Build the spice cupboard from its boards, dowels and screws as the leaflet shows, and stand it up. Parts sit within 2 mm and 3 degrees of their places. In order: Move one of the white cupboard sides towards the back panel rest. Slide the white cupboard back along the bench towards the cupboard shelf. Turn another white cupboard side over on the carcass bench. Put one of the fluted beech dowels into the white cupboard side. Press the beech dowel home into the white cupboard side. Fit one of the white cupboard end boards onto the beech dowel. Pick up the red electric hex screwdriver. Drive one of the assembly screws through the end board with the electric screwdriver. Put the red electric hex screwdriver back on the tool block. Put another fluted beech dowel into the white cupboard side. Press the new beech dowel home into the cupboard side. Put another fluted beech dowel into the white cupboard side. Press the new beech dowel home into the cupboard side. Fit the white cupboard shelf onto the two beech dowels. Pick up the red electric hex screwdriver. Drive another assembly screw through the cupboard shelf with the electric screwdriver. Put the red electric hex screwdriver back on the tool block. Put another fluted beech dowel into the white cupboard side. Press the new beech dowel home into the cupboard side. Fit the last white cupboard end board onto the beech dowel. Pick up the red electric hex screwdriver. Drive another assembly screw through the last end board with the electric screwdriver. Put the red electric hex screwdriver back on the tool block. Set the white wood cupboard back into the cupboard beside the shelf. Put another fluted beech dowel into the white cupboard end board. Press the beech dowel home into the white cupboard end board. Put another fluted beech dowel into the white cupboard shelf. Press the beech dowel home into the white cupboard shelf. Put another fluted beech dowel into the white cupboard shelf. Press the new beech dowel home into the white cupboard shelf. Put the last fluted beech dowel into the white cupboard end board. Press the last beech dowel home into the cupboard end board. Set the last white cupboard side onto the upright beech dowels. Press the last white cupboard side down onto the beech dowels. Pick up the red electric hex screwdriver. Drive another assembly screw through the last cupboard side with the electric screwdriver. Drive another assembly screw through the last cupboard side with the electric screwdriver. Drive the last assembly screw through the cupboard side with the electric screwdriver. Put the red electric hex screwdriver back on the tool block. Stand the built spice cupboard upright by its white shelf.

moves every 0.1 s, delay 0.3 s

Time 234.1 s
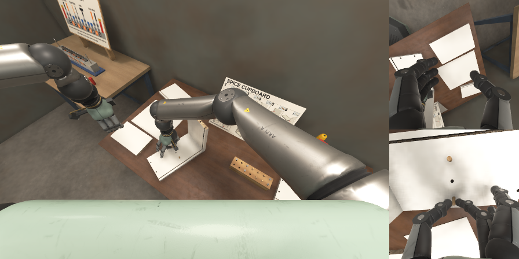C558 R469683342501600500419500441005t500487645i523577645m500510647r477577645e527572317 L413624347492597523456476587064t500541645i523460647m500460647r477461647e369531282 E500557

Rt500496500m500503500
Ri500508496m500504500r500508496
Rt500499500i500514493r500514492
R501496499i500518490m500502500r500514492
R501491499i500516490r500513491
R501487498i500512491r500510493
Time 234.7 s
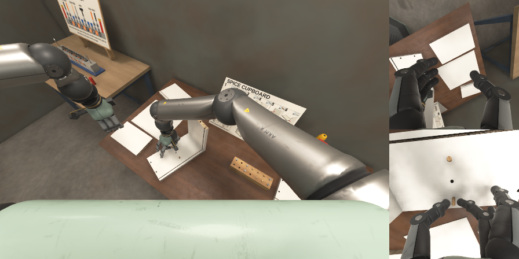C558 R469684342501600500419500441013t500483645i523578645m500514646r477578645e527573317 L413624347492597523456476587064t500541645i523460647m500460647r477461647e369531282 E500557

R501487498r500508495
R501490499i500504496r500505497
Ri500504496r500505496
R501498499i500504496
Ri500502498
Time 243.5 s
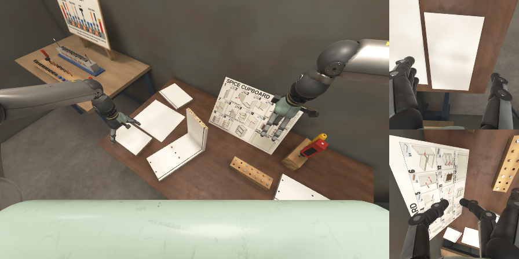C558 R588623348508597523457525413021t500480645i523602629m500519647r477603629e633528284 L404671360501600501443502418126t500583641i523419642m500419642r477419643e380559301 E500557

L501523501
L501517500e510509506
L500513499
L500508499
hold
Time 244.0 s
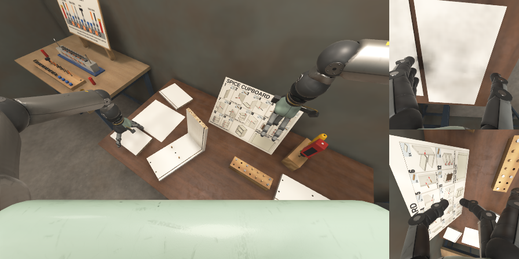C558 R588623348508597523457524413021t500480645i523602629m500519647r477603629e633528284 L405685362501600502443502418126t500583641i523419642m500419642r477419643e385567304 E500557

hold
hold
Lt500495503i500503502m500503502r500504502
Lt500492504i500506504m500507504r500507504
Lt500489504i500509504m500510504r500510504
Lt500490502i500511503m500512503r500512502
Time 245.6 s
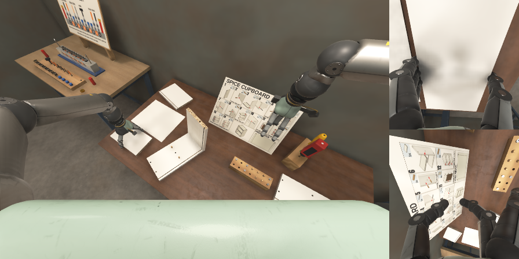C557 R588623348508597523456525413021t500480645i523602629m500519647r477603629e633528284 L405689362501600502444503418126t500576644i523428647m500429647r477429647e387569305 E500557

L500493499
L500487499
L500481500
L500479499
L500481499
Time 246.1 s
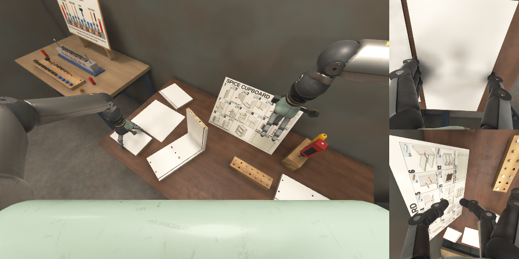C558 R588623348508597523457524413021t500480645i523602629m500519647r477603629e633528284 L405688362501600502443502418126t500577644i523429647m500430646r477430647e387568305 E500557

L500486500
L501493499
L501497499
hold
Lt500445506i500525505m500528504r500529504
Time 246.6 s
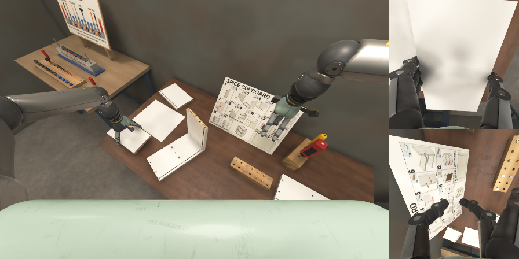C558 R588623348508597523456525413021t500480645i523602629m500519647r477603629e633528284 L405679362501600503444503418126t500577644i523429647m500430646r477430646e383564303 E500557

Rt500497501i500499501m500503501r500499501
Rt500484505i500492506m500516504r500492506
Rt500467505i500482512m500536504r500482512
Rt500453501i500477515m500543501r500475515
Rt500457496i500479511m500540496r500479511
Ri500486507m500526495r500487507
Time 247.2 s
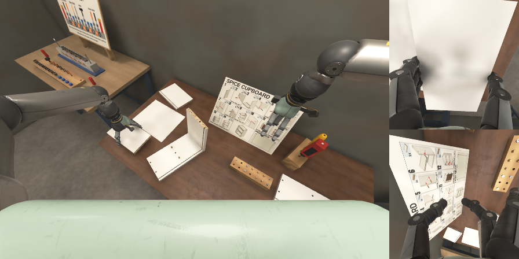C558 R588623348508597523457525413047t500468649i523595635m500533651r477595635e633528284 L405679362501600503443503418126t500577644i523429647m500430646r477430646e383563303 E500557

Rt500484495
hold
hold
hold
R492498496500502501500t500505500i500497500m500497500r500496500 L510494495
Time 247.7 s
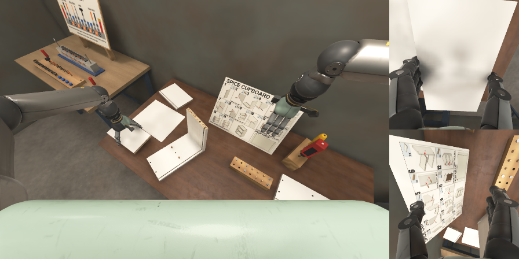C558 R588623348508597523457524413126t500427645i523574647m500574647r477575647e633528284 L405679362501600503443503418126t500577644i523429647m500430646r477430646e383563303 E500557

R483496493499504501500t500509500i500493500m500493500r500493500 L521488490501499499500i500524504
R472493490499506502500t500512500i500490500m500490500r500490500 L534482486501498497500e495492496
R463491487498508503500t500510500i500490500m500489500r500490500 L544479481502496494500e494493496
R456489485497510504500t500508500i500490500m500490500r500489500 L550477479503493488500e487496487
R452489483497512504500t500506500i500489500m500489500r500490500 L550477478504489482500e480499478
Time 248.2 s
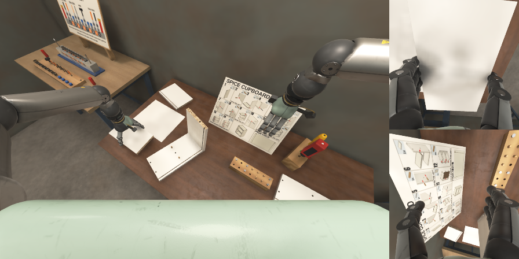C558 R583622346508597522453523415120t500431645i523569647m500569647r477569647e631527286 L411676359502600503444504417126t500577644i523429647m500430646r477430646e382563302 E500557

R449488483497512504500t500505500i500490500m500489500r500490500 L548478478505486476500e476504470
R449488483496512504500t500505500i500489500m500489500r500490500 L546480479505485472500e475508464
R448488482496512504500t500506500i500489500m500489500r500490500 L544481480503484469500e478511463
R449489482496512503500t500508500i500489500m500489500r500489500 L542482481502485468500e483511467
R451489483496512503500t500509500i500489500m500489500r500489500e458482519 L541483482500487469500
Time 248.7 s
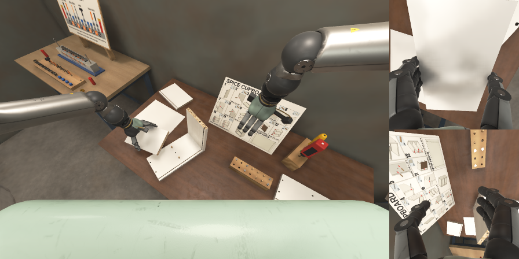C558 R558617338505599516435516426093t500442645i523553647m500552647r477553647e618519298 L439665349531594514465524409126t500577644i523429646m500430646r477430646e373561292 E500557

R451489484496512503500t500509500i500489500m500489500r500489500e457479514 L542483482499488468500
R451489483497512503500t500509500i500489500m500488500r500489500e458485513 L543483482498489467500
R450488482497513503500t500509499i500489499m500494499r500489499e460492513 L543484481497490467500
R452488483496513503500t500509499i500494499m500495499r500495499e462496512 L543483482496492467500
R453489484496512503500t500509500i500496500m500496500r500495500e462498510 L544484482495493467500
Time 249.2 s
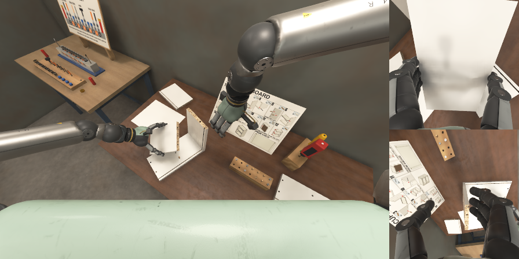C558 R530611329504600508419508442067t500452646i523537647m500536647r477538647e596510310 L463655340573563527508532406126t500577644i523429646m500430646r477430646e365567275 E500557

R459491486496510502500t500510500e467499508 L541485483495495468500
R467492488497508502500t500501500i500499500m500500501r500499500e473500505 L539487483495497470500
R477494491498506502500t500511498i500493499m500494499r500493499e482500503 L530490487496498478500
R486496493499504501500t500501500i500499500m500499500r500499500 L521493491498499486500
R494498496t500505500 L511495496499500493500
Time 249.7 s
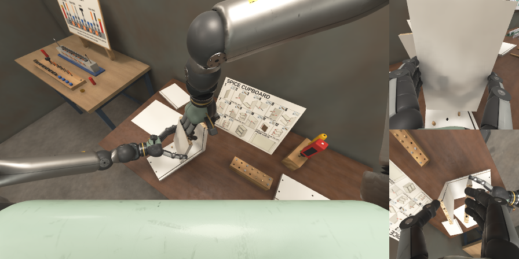C558 R505606321502600501408502461047t500464645i523529647m500529647r477529647e575507315 L486646331593515534533510406126t500577644i523429646m500430646r477430646e369582273 E500557

R499499498t500508499i500498499m500497499r500498499 L504498498500500497500
Rt500520495i500491498m500490498r500491498
Rt500501500i500502500m500501500r500501500
Rr500504501
hold
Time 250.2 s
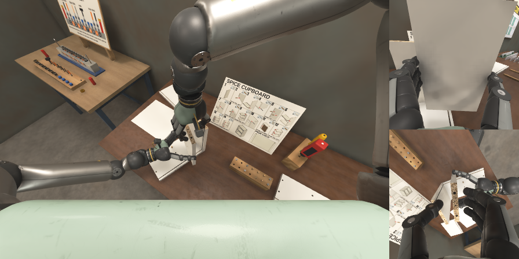C557 R499604319501600500406501466037t500471644i523525646m500526646r477526646e569506316 L493643328594498535535500406126t500577644i523429646m500430646r477430646e375593273 E500557

hold
R502500498 L502499499
hold
R502499499
hold
